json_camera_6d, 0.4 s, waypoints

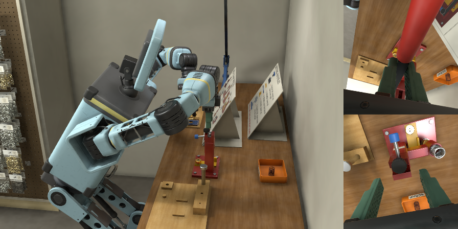R 155 30 1802, 3 91 42, 17 -42 89, 56. L 91 -49 2054, 7 99 -8, 100 -6 8, 14. Base. Camera 1041, -3 -91 -42
{"right": {"position": [0.155, 0.030, 1.802], "rotation": [-0.985, -0.040, 0.166, 0.167, -0.422, 0.891], "gripper": 0.056}, "left": {"position": [0.091, -0.049, 2.054], "rotation": [-0.073, 0.086, 0.994, 0.995, -0.059, 0.078], "gripper": 0.014}, "base": [0.000, 0.000, 0.000]}

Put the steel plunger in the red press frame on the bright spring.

{"right": {"position": [0.131, 0.106, 1.722], "rotation": [-0.985, -0.042, 0.166, 0.168, -0.419, 0.892], "gripper": 0.060}, "left": {"position": [0.091, -0.050, 2.054], "rotation": [-0.073, 0.088, 0.993, 0.995, -0.059, 0.078], "gripper": 0.000}, "base": [0.000, 0.000, 0.000]}
